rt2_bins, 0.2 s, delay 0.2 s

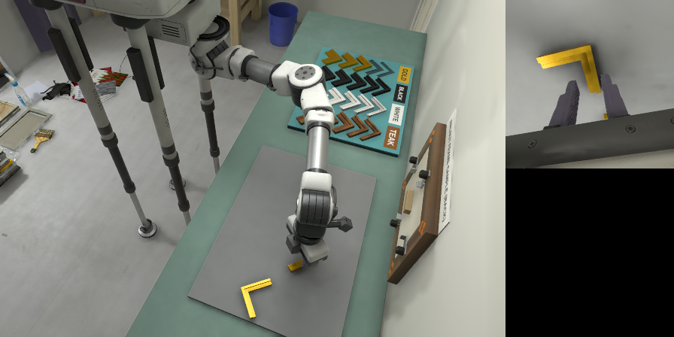R 690 -455 59, 0 0 -100, 70 -71 0, 30. Base. Camera 713 -858 896, -22 58 -79, 93 36 0

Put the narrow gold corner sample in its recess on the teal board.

0 129 128 117 127 130 128 186 128 128 128
